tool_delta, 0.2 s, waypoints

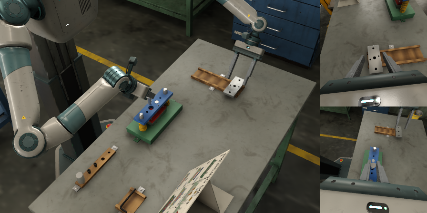R -101 1032 1012, 36 80 49, 81 0 -59, 20. L 285 1154 1203, -37 77 -52, -81 0 58, 70. Base. Camera 1214, -4 74 67, 100 6 0

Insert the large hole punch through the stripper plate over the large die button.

R494500514501500499490 L501501500 B500500500
